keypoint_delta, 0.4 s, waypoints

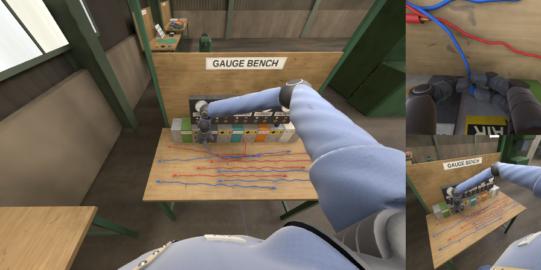R 6 834 703, -1 96 28, -100 -1 0, 1, tips 0 -15 161, 15 4 160, -15 12 159. Base. Camera 884, 0 73 68, 100 0 0

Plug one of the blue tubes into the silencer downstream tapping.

R500500500522500500477500499t500491497i500520500m500510502 B500500500
